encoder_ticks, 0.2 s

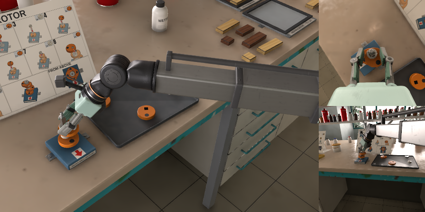R joints 52 91 173 173 14 -52 158, 667 -723 998, 54 -38 -75, -57 -82 0, 42. Torso joints 669. Base. Camera 994 -50 1746, -53 -50 -69, -72 70 4
2642,3080,173,173,2211,1460,3844,42,669,0,0,2048

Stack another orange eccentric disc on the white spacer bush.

2643,3084,169,169,2207,1458,3851,42,669,0,0,2048
